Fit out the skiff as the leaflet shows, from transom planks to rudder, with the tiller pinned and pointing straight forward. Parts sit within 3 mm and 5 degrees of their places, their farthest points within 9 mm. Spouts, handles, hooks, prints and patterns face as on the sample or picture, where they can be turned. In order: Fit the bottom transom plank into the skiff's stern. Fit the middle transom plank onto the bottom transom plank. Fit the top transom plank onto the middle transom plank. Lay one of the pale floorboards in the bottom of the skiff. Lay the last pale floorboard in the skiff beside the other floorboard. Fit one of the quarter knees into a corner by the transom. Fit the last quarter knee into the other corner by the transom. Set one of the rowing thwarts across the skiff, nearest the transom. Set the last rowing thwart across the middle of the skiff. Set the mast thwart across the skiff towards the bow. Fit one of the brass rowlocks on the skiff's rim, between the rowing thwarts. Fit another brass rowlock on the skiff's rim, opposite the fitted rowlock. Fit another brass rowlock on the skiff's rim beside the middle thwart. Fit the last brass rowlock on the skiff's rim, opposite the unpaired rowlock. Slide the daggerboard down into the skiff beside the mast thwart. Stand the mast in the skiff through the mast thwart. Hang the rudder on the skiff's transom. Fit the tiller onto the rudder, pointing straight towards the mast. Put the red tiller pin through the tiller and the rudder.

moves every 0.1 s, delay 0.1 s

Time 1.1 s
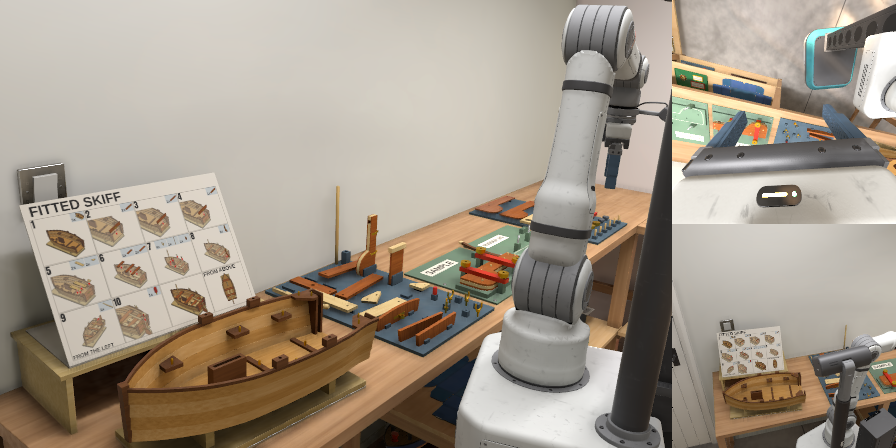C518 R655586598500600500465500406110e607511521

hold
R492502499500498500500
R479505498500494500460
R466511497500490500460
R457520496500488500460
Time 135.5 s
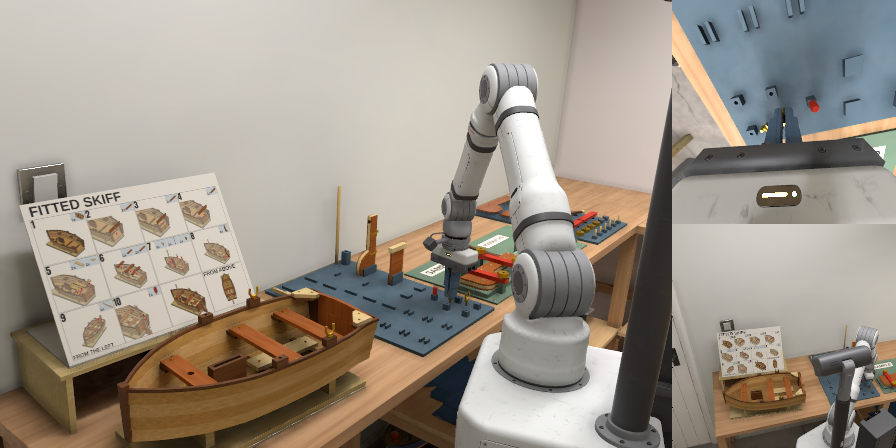C518 R580671629500600500435500576004e588537575

hold
R500491500
R498482499
R487476490
R475474480
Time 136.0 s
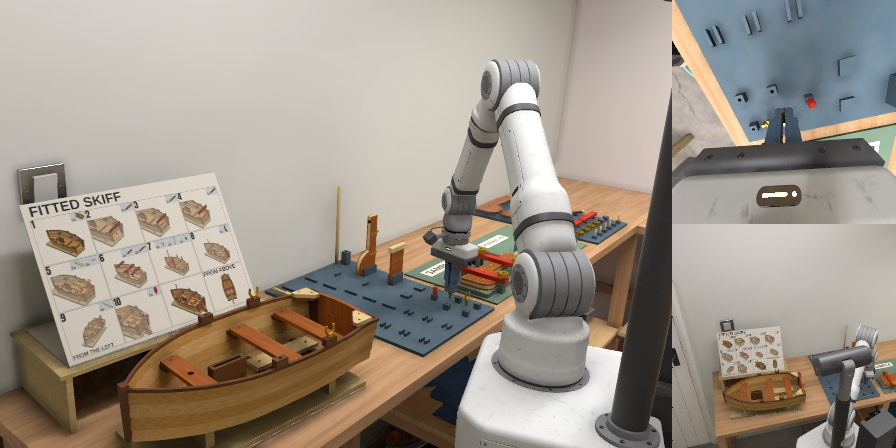C518 R580666629500600500435500576004e588535573

R466474473
R461476470500499500500
R459478469
R459479468
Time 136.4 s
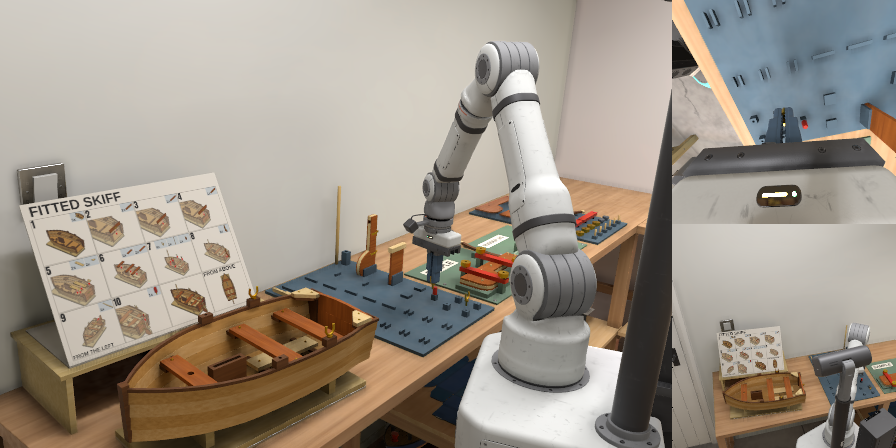C518 R565655617500600500434500575004e582527561

R459479468499499500500
R459480468
R458481468
R458482468500499501500
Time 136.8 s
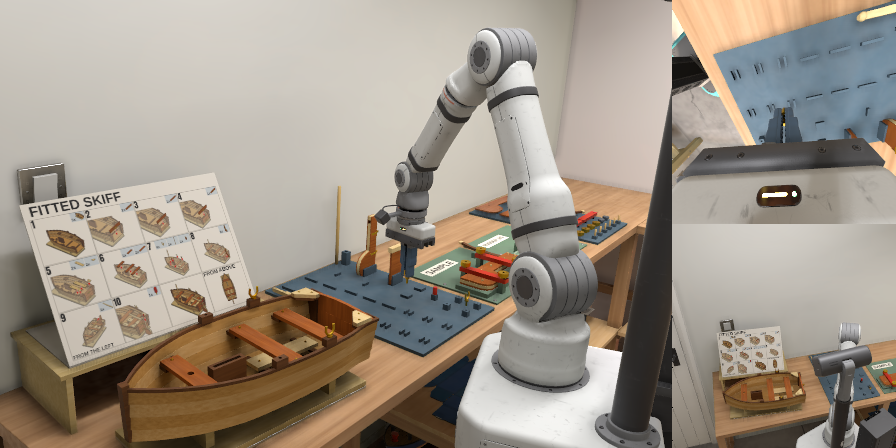C518 R547646603501600500434501575004e576521548

R458482467
R458482467
R458483468
R458484468499499501500
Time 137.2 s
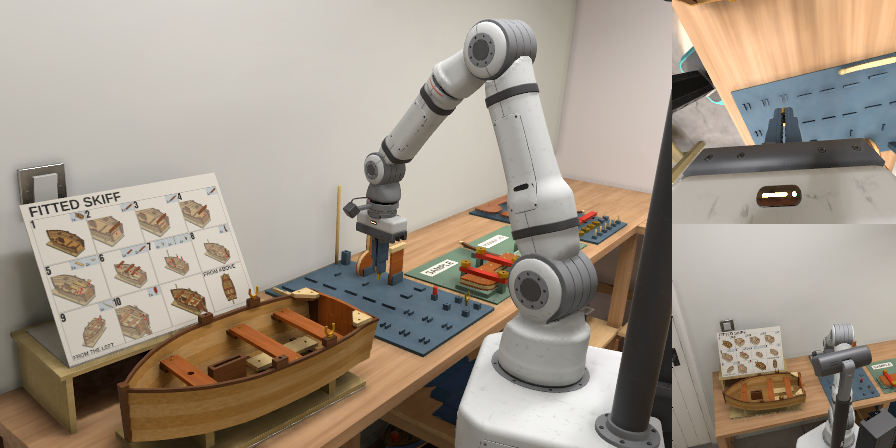C518 R529639589501600500433500574004e572517537

R457484468
R457484468
R456485468500499500500
R457486467
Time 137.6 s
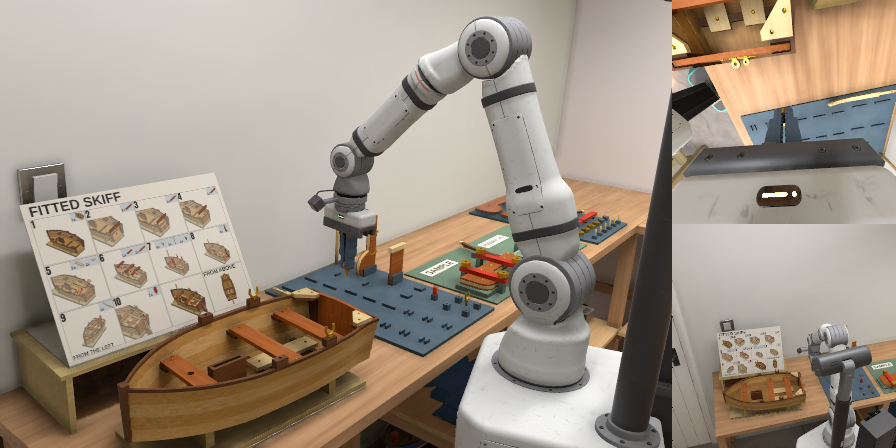C518 R511632575500600500432500573004e568516530

R457486467
R457487467
R456488467499499501500
R456489467
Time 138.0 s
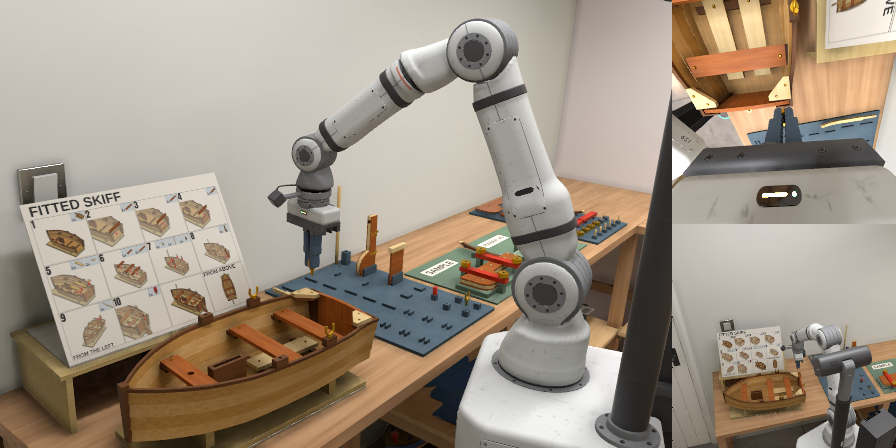C518 R492626560501600500432500573004e562517524

R456489467
R457491466500499500500
R456492466
R456494466
